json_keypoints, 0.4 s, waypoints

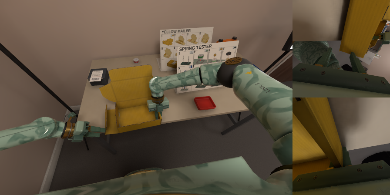R 400 -124 18, -39 -3 -92, 7 -100 1, 9. L 350 195 46, 5 -73 -69, 2 -68 73, 54. Base. Head -9 53. Camera 131 -11 586, 60 -9 -80, -15 -99 0
{"right": {"points": [446.4, -119.9, 129.1, 399.0, -109.4, 18.3, 400.9, -138.3, 18.6]}, "left": {"points": [344.1, 282.6, 128.6, 350.6, 169.9, 73.4, 348.9, 220.8, 19.3]}, "base": [0.0, 0.0, 0.000], "head": [-0.150, 0.921]}

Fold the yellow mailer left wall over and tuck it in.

{"right": {"points": [449.0, -118.1, 120.1, 394.9, -113.9, 12.6, 396.2, -133.8, 13.0]}, "left": {"points": [345.7, 260.7, 98.5, 351.9, 143.6, 53.4, 350.6, 189.6, -5.0]}, "base": [0.0, 0.1, 0.000]}
